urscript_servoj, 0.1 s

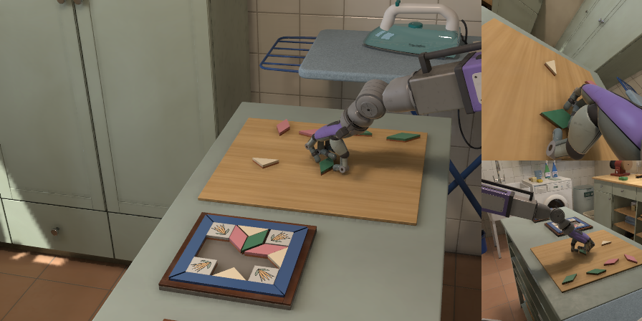R joints 11 69 81 -14 -33 23, 675 -127 7, 1 0 -100, 92 -40 0, 21, tips 17 20 105, 17 75 105, 6 36 87, -8 31 78, -18 32 70. Torso joints 706. Base. Camera 285 1260 814, 35 -80 -48, -92 -38 -4
servoj([0.1852, 1.2085, 0.081, -0.2478, -0.5843, 0.3943])
rq_move(198)
set_thumb([0.017, 0.020, 0.105])
set_index([0.017, 0.075, 0.105])
set_middle([0.006, 0.036, 0.087])
set_ring([-0.008, 0.031, 0.078])
set_little([-0.018, 0.032, 0.070])
set_torso([0.706])
set_base([0.000, 0.000, 0.0000])

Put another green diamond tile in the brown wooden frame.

rq_move(223)
set_thumb([0.018, 0.028, 0.104])
set_index([0.018, 0.069, 0.105])
set_ring([-0.008, 0.031, 0.077])
